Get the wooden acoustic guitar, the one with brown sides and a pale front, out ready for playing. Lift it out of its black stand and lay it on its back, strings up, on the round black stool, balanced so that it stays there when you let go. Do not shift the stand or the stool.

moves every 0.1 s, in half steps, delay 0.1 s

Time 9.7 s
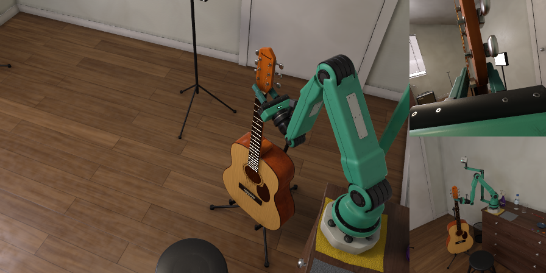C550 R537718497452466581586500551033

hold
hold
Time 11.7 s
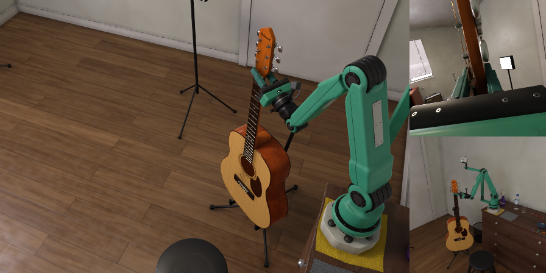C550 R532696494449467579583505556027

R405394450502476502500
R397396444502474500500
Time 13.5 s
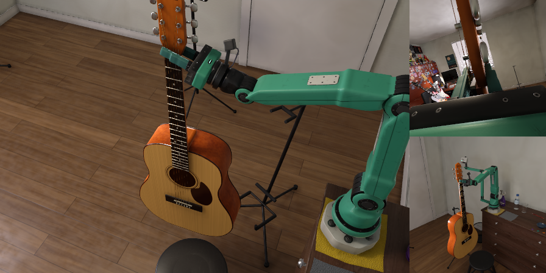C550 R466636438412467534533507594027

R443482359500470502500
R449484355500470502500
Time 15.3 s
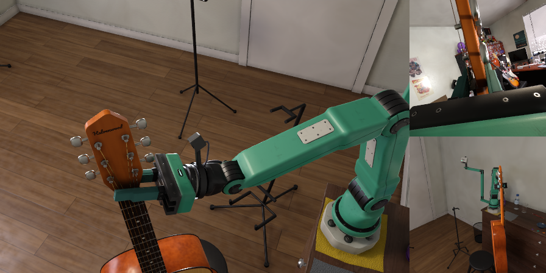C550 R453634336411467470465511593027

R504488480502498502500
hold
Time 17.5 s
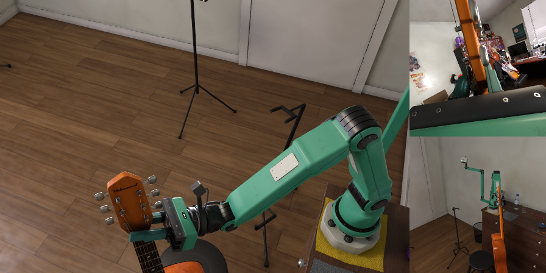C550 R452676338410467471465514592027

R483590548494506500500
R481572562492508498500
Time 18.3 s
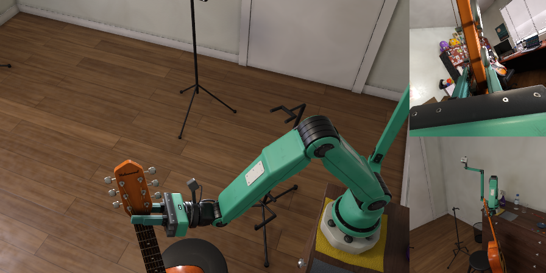C550 R445700364406469487477528593027

R497516632482518500500
R503520632480518502500
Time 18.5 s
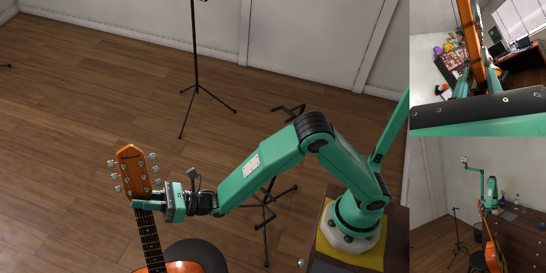C550 R444702376405469494483533593027

R509524638480518502500
R515526636480518504500
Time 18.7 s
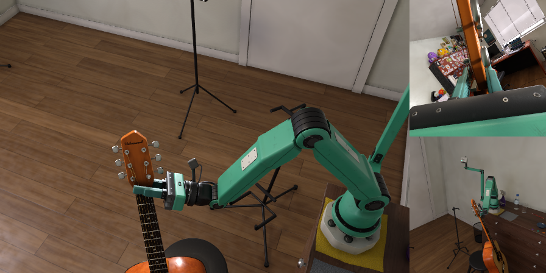C550 R444705387405470501488539591027

R521530636480518506500
R525534634480518506500
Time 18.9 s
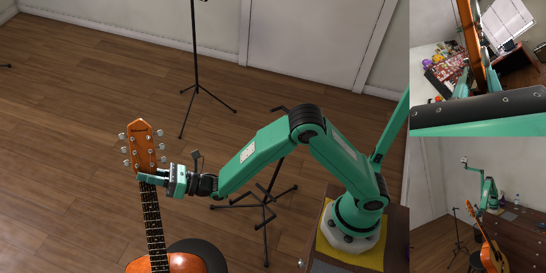C550 R445707399405471508493545589027

R531538633480518508500
R535542633480518508500
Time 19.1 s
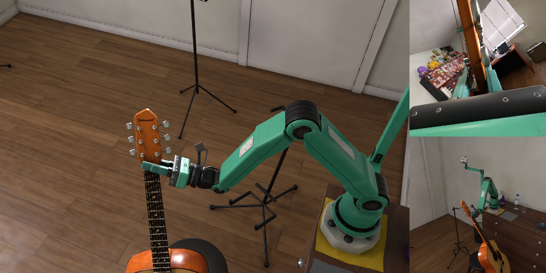C550 R446711410405471515498551586027

R541544629480518510500
R545548625480518510500
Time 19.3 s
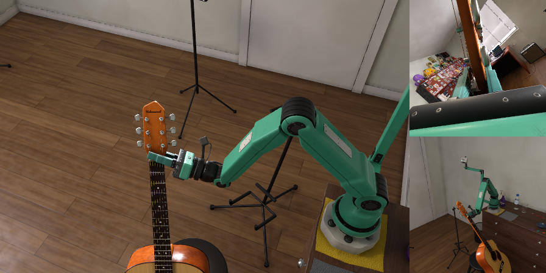C550 R449715422406472522503556583027

R548554621480518512500
R552558619480518512500
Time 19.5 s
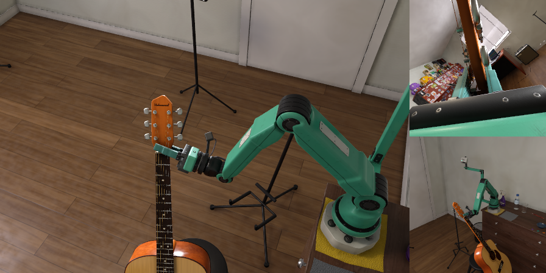C550 R453720432408473528506561579027

R556564615482518512500
R560566611482518512500
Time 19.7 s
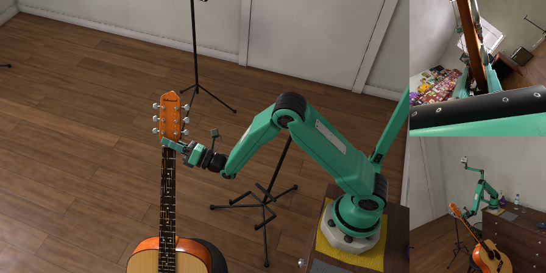C550 R457725443410474535509567574027

R562572607482518512500
R564574603482516512500
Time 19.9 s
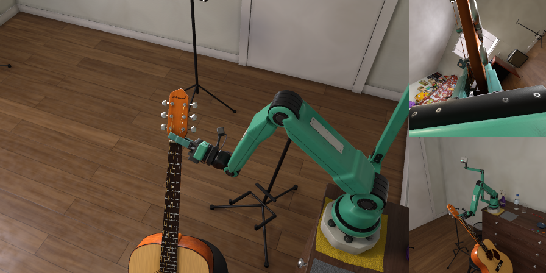C550 R462731452412475541512571569027

R568582599482516512500
R572588597482516510500
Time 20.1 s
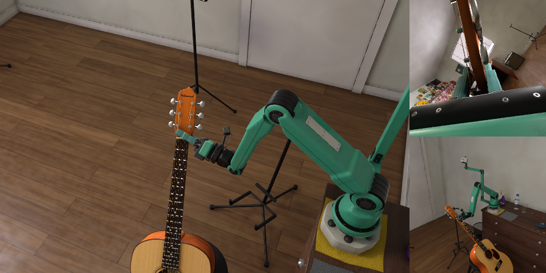C550 R467737460415475547513576564027

R576594596480518508500
R576598592478518508500
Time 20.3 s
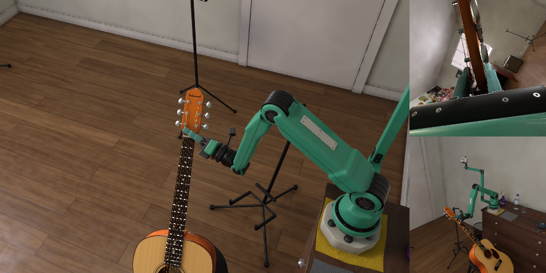C550 R471742466418474550513578561027

R578600588478516508500
R580604584480516510500
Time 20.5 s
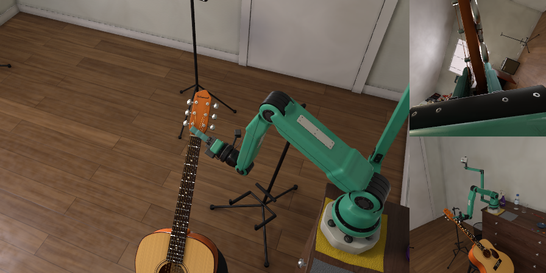C550 R478752475421477557514583554027

R582612582480518510500
R582614578480518510500
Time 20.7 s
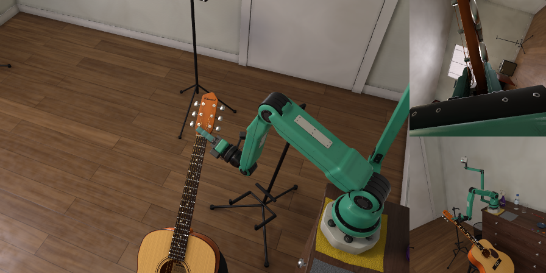C550 R482758480423478560514586549027

R582618574480518510500
R581622570480516510500
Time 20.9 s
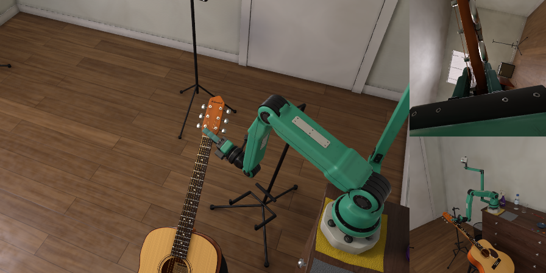C550 R489769487427481566513590541027

R583624564482516510500
R583626558482516510500
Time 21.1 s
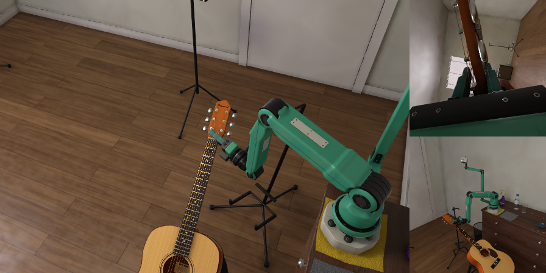C550 R495779492430484569512593535027

R585626552482516510500
R587626544482516508500
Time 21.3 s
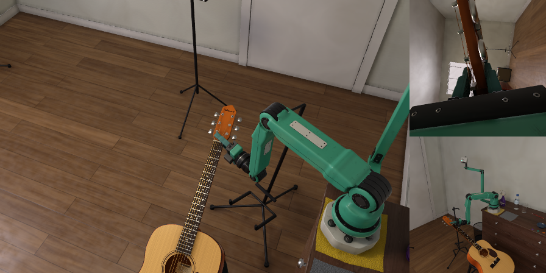C550 R501789496433486573511595528027

R589626536484516508500
R589622530484516508500
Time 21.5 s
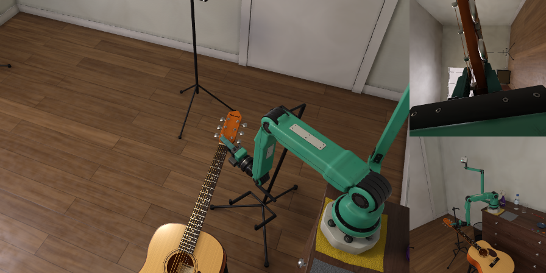C550 R506798500436488576509597522027

R586618522486516508500
R582610516486514506500
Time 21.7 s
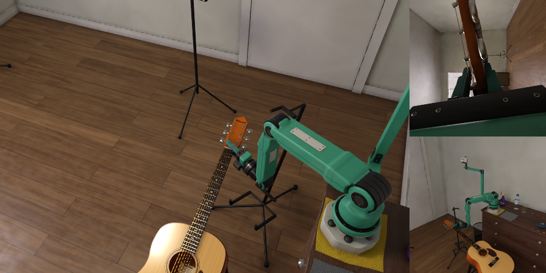C550 R513808502439491579507598516027

R578602512488514506500
R568592509490512504500
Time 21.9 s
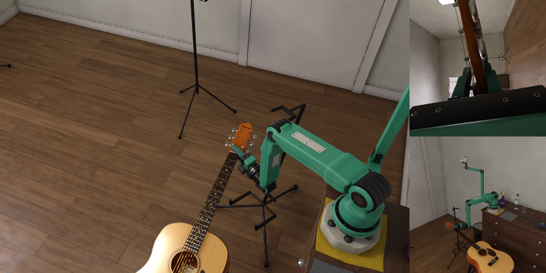C550 R518817503442494581505599512027

R558582505490510504500
R552574501492510502500
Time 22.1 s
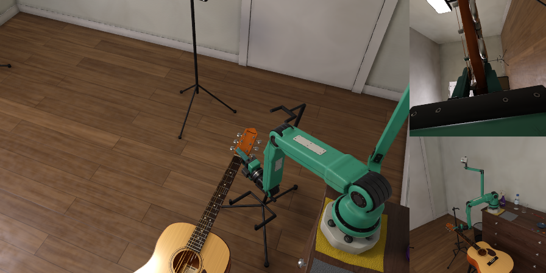C550 R523825504444496583503600507027

R546566499494508502500
R540558499494506502500
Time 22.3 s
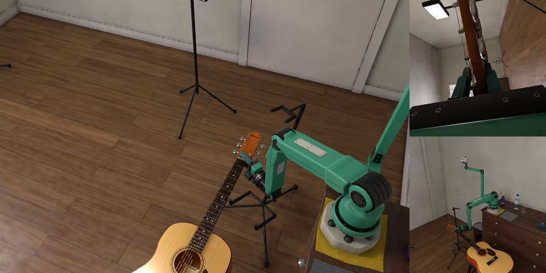C550 R527830504446497584502600504027

R534548499496506502500
R526536499496504500500
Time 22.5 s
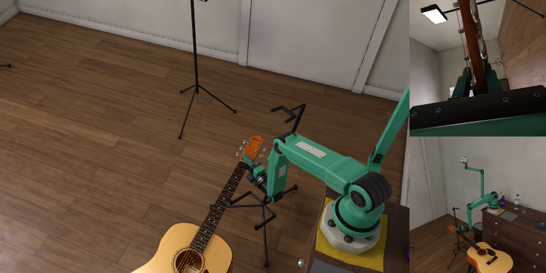C550 R530835503448499585501600502027

R522528500498504500500
R518522500
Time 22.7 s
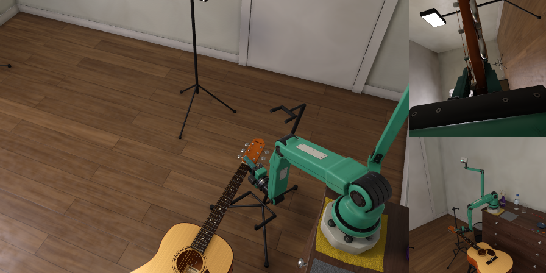C550 R531838503448499586500600501027

R518518500
R508508502
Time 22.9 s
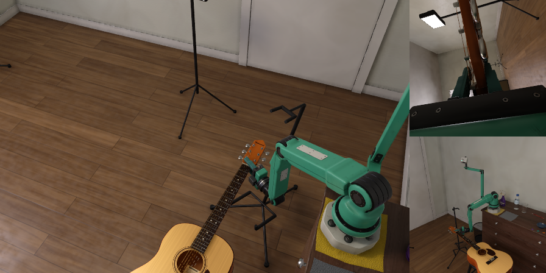C550 R533840503449500586499600499027

hold
hold
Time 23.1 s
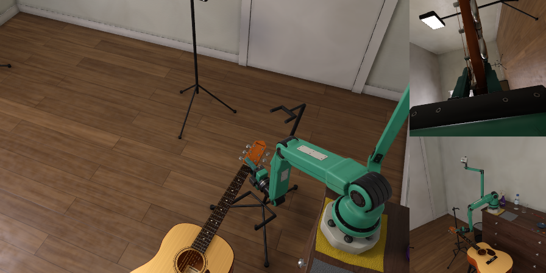C550 R533841503449500586499600499027

R508508502500502498540
R508506502500502498540
R508502502500502498540
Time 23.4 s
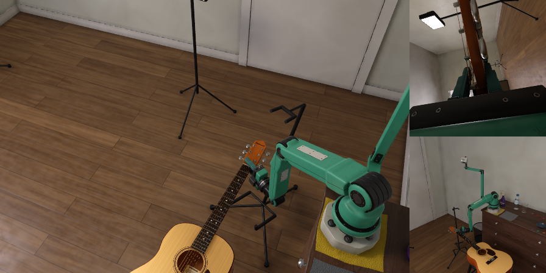C550 R533841503449500586499600499027

R508496502502502498537
R506498496498500498500
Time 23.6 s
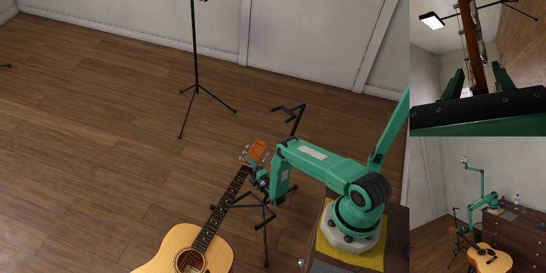C550 R533841504449500586500600499065

R506500494496500496500
R508502490488500492500
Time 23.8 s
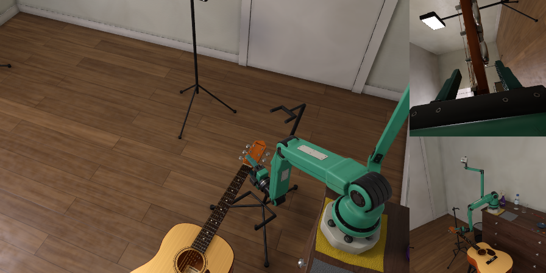C550 R534840503450501586500600500074

R510504484480500488500
R514508476472500485500
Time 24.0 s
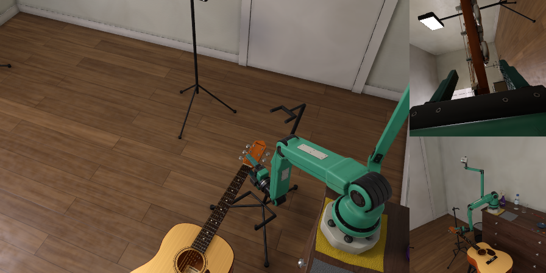C550 R534841503450503586502600497080

R517508470466500481500
R521508464462500479500
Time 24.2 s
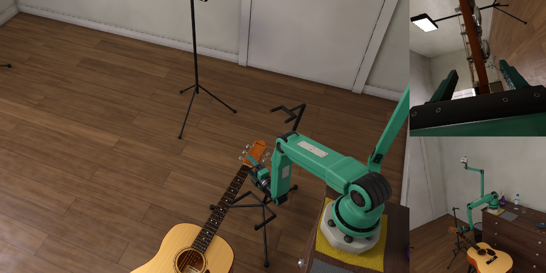C550 R535841501450512586506599490080

R523504458458500477500
R525500453458500477500
